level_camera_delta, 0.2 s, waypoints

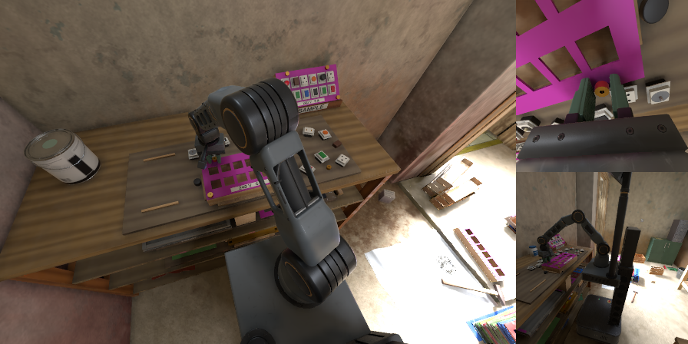R -165 597 484, -1 100 2, -100 -1 -9, 24. Base. Camera 677, 0 82 57, 100 0 0

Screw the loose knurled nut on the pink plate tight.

R500500500498504500476 B500500500
